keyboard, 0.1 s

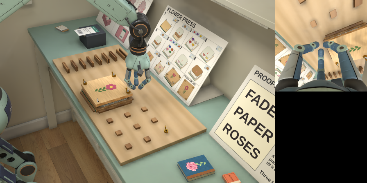R 17 726 1033, -1 100 1, -91 -1 41, 13, tips 0 -15 147, 12 7 147, -13 7 146. Base. Camera 1632, 2 59 81, 100 -3 0

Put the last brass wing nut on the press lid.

> d15 f4 s20 e1 x1
